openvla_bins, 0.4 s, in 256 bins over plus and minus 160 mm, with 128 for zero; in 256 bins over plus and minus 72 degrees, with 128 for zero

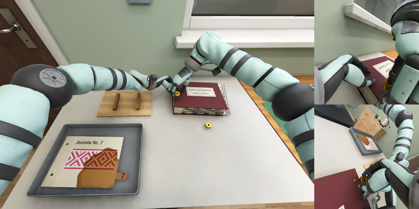R 87 -46 515, -1 65 76, -90 32 -29, 17, tips 13 24 104, 18 54 105, 3 54 105. L 92 -71 570, 81 56 19, -36 72 -60, 6, tips 15 -26 104, 14 -51 105, 6 -37 61. Base. Head -2 31. Camera 453, 1 -64 -77

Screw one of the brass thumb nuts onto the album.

127 128 129 128 127 127 8 128 128 128 128 128 128 128 128 128 128 128 128 128 128 128 18 128 128 128 128 128 128 128 128 128 128 128 128 128 128
